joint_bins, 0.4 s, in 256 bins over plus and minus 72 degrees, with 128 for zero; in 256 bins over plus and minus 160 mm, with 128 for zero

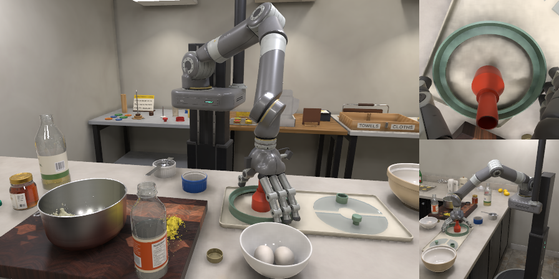R joints -69 62 -39 92 38 53 -52, 505 389 24, 0 0 -100, 71 71 0, 152, tips 0 -118 157, 30 115 162, 0 115 162, -30 115 162. Torso joints 931. Base. Camera 1283 506 445, -90 -33 -28, -35 94 0

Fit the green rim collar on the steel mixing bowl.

128 128 128 128 128 128 128 255 128 127 128 128 123 131 128 128 128 128 123 131 128 128 128 128
